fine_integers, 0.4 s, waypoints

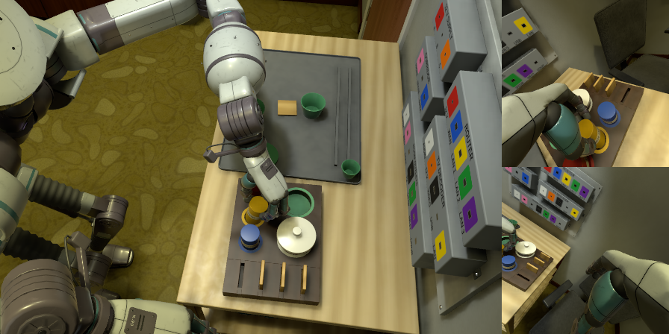R 576 -395 321, 0 0 -100, 100 0 0, 119, tips 21 -14 152, 30 130 154, 6 130 155. L 681 -26 105, -17 -2 -99, -85 51 14, 39, tips 22 -25 153, 34 -83 154, 9 -86 154. Base. Camera 727 -524 1060, -7 54 -84, 99 12 -1
57600,-39520,32079,22218,22210,3,11900,2127,-1355,15192,2995,12957,15361,573,13026,15452,68147,-2575,10520,14795,-25917,-1026,3851,2175,-2536,15319,3379,-8278,15428,885,-8576,15426,0,0,0

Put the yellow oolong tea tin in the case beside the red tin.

57582,-39508,32077,22221,22214,8,11900,2125,-1353,15192,2996,12954,15362,572,13023,15453,67302,-2593,9736,15260,-26740,-310,2352,2254,-3627,15141,3306,-7779,15320,874,-8019,15277,-20,-50,0
